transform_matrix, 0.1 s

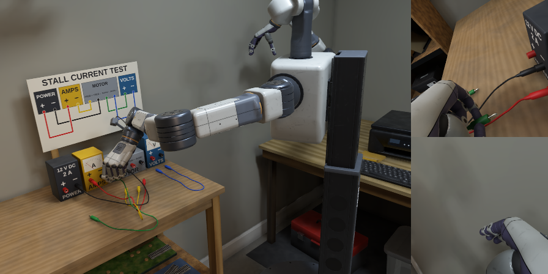R 327 -446 371, 0 0 -100, 100 0 0, 96, tips 15 -12 123, 21 106 124, 4 106 125, -13 107 122, -28 104 102. L 562 431 69, 11 2 -99, -13 -99 -3, 0, tips 17 -37 105, 19 -56 108, 7 -45 63, -10 -41 57, -22 -41 52. Base. Camera -215 1257 614, 43 -83 -35, -90 -44 -6
right matrix: 0.000 1.000 -0.001 0.327 1.000 0.000 0.000 -0.446 0.000 -0.001 -1.000 0.371; gripper: 0.096; thumb: 0.015 -0.012 0.123; index: 0.021 0.106 0.124; middle: 0.004 0.106 0.125; ring: -0.013 0.107 0.122; little: -0.028 0.104 0.102
left matrix: 0.985 -0.132 0.107 0.562 -0.134 -0.991 0.017 0.431 0.104 -0.032 -0.994 0.069; gripper: 0.000; thumb: 0.017 -0.037 0.105; index: 0.019 -0.056 0.108; middle: 0.007 -0.045 0.063; ring: -0.010 -0.041 0.057; little: -0.022 -0.041 0.052
base: 0.000 0.000 0.000

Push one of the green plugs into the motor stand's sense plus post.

right matrix: 0.000 1.000 0.000 0.327 1.000 0.000 0.000 -0.446 0.000 0.000 -1.000 0.371
left matrix: 0.963 -0.243 0.117 0.563 -0.247 -0.969 0.022 0.371 0.108 -0.050 -0.993 0.070; thumb: 0.021 -0.055 0.094; index: 0.023 -0.036 0.094; middle: 0.007 -0.044 0.063; ring: -0.010 -0.043 0.056; little: -0.021 -0.041 0.051
